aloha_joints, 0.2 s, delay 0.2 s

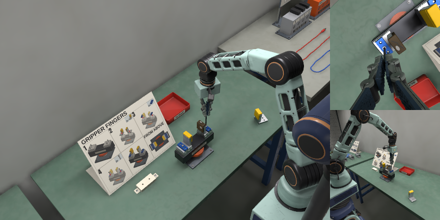R joints 25 30 22 94 -12 58 -157, 538 -72 240, -1 1 -100, 38 93 1, 4. Torso joints 428. Base. Camera -176 749 1426, 53 -43 -73, -68 -73 -6
[0.435, 0.530, 0.386, 1.644, -0.210, 1.017, -2.737, 0.03, 0.428, 0.000, 0.000, 0.000]

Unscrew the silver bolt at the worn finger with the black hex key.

[0.305, 0.497, 0.213, 1.640, -0.108, 1.024, -1.989, 0.00, 0.428, 0.000, 0.000, 0.000]
